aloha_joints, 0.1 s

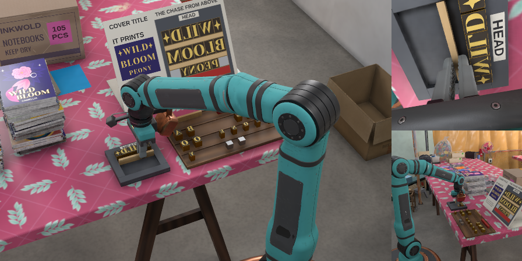R joints -27 -5 121 2 63 115, 509 241 35, 0 4 -100, 100 3 0, 7. Camera -857 648 1378, 69 -29 -66, -40 -92 -1
[-0.480, -0.095, 2.112, 0.034, 1.104, 2.010, 0.06]

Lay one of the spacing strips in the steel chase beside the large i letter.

[-0.496, -0.086, 2.109, -0.002, 1.114, 2.041, 0.20]
